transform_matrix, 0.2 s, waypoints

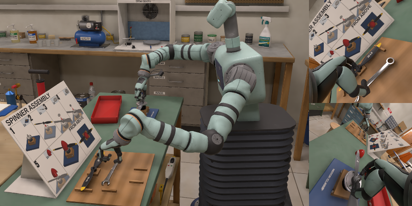R 499 -67 85, 0 -1 -100, 50 87 -1, 12, tips 14 22 91, 14 57 92, 5 36 61. L 588 466 47, 1 0 -100, -98 19 -1, 14, tips 14 -20 91, 14 -58 91, 5 -37 62. Base. Camera 416 1499 683, 1 -93 -36, -100 0 -1
right matrix: -0.865 0.501 0.003 0.499 0.501 0.865 -0.011 -0.067 -0.008 -0.008 -1.000 0.085; gripper: 0.012; thumb: 0.014 0.022 0.091; index: 0.014 0.057 0.092; middle: 0.005 0.036 0.061
left matrix: -0.186 -0.982 0.008 0.588 -0.982 0.186 -0.002 0.466 0.001 -0.008 -1.000 0.047; gripper: 0.014; thumb: 0.014 -0.020 0.091; index: 0.014 -0.058 0.091; middle: 0.005 -0.037 0.062
base: 0.000 0.000 0.000

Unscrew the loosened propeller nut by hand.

right matrix: -0.184 0.983 -0.005 0.499 0.983 0.184 -0.002 -0.066 -0.001 -0.005 -1.000 0.086; gripper: 0.013; thumb: 0.015 0.022 0.090; index: 0.016 0.057 0.092; middle: 0.005 0.037 0.063
left matrix: -0.173 -0.985 0.004 0.588 -0.985 0.173 0.000 0.466 0.000 -0.004 -1.000 0.047; gripper: 0.015; index: 0.016 -0.059 0.092
